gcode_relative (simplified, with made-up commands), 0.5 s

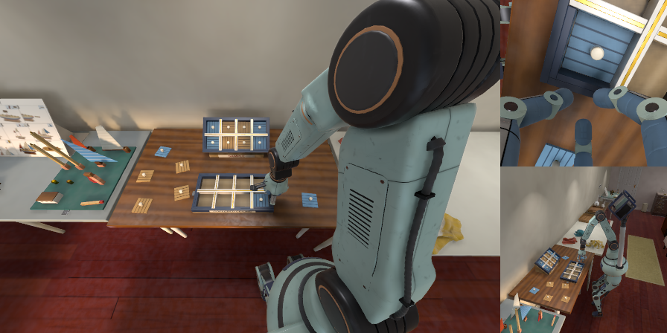R 319 27 72, 0 2 -100, 91 -41 -1, 27, tips 0 -20 146, 17 10 146, -22 12 146. Base. Camera 42 193 713, 56 -14 -82, -24 -97 0

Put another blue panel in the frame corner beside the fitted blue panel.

G91 G1 X-24.1 Y-111.9 Z0.3 A-0.6 B-0.5 C12.2 S26.6
M100 (thumb) 0.0 -4.8 1.5
M100 (index) 5.4 3.5 2.1
M100 (middle) -2.4 1.8 2.1
